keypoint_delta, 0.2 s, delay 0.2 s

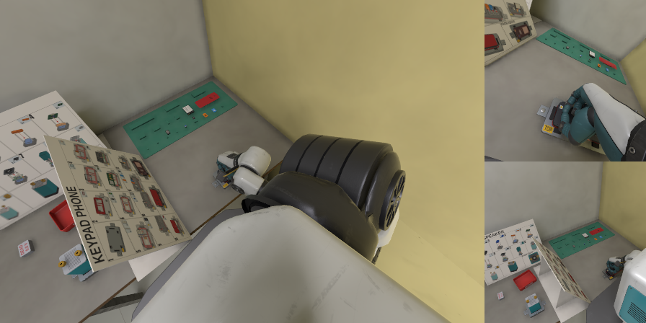R -70 662 323, -18 97 -14, -58 1 81, 0, tips 18 39 106, 20 50 108, 7 43 72, -10 40 64, -21 39 58. Base. Head -50 60. Camera 684, 0 87 50, 100 0 0

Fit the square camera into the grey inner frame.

R499495500t501503499i500497499m500500496r500500496l500500497 B500500500 E500500
